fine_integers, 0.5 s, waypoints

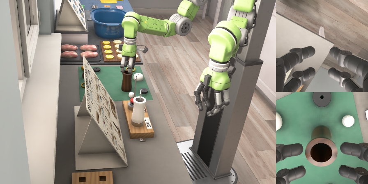R 426 -124 115, 0 0 -100, 52 86 0, 48, tips 18 -32 130, 18 32 130, -18 32 130, -18 -32 131. L 384 502 288, 0 0 -100, -26 97 0, 21, tips 18 18 147, 18 -18 147, -18 -18 146, -18 18 147. Base. Camera 994 1253 887, -36 -78 -51, -92 37 8
42558,-12422,11464,8412,30225,-11,4817,1840,-3208,13021,1842,3209,13034,-1842,3165,13046,-1842,-3210,13069,38378,50189,28766,4138,-31096,-21,2085,1834,1846,14662,1842,-1839,14690,-1842,-1792,14639,-1842,1805,14662,0,0,0

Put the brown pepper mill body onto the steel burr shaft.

42527,-12566,7422,8418,30237,-23,4808,1840,-3207,13021,1842,3294,13028,-1842,3152,13038,-1842,-3241,13063,38390,50178,28763,4139,-31093,-27,2117,1833,1831,14658,1842,-1877,14617,-1842,-1731,14638,-1842,1786,14658,-1,-10,-1
